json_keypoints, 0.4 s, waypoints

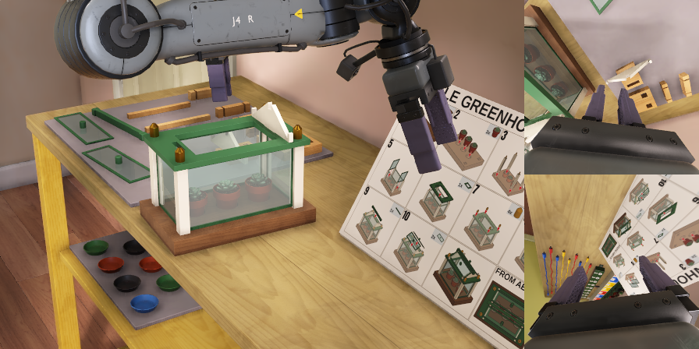R 406 -304 262, 32 -22 -92, 56 83 0, 94. L 206 252 163, 9 -9 -99, 36 93 -5, 26. Base. Camera -17 -1251 688, 18 89 -42, 98 -20 0
{"right": {"points": [367.7, -277.9, 372.4, 373.7, -350.8, 261.5, 437.9, -256.6, 261.6]}, "left": {"points": [194.7, 261.8, 282.1, 214.0, 273.1, 161.9, 197.2, 230.0, 164.1]}, "base": [0.0, 0.0, 0.000]}

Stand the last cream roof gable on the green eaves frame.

{"right": {"points": [367.5, -277.9, 372.3, 373.4, -350.9, 261.4, 437.6, -256.7, 261.5]}, "left": {"points": [204.1, 293.6, 256.2, 224.7, 302.1, 136.0, 189.3, 272.2, 136.8]}}
